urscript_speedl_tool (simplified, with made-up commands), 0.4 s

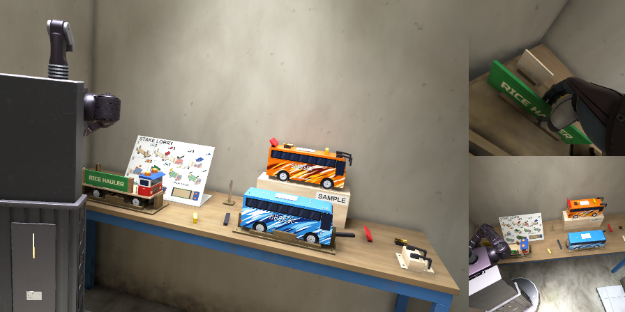R -767 522 1628, 0 100 0, 28 0 96, 24, tips 12 21 104, 20 58 105, 5 57 105, -8 34 55, -18 32 50. Base. Camera 1358, 2 20 98, 99 -11 0

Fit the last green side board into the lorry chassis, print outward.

speedl(in_tool([0.000, 0.000, 0.002, 0.00, 0.00, 0.00]), a=5)
rq_move(207)
set_thumb([0.002, 0.013, 0.000])
set_index([0.000, -0.013, 0.000])
set_middle([0.000, -0.013, 0.000])
set_ring([0.000, 0.000, 0.000])
set_little([0.000, 0.000, 0.000])
set_base([0.000, 0.000, 0.000])
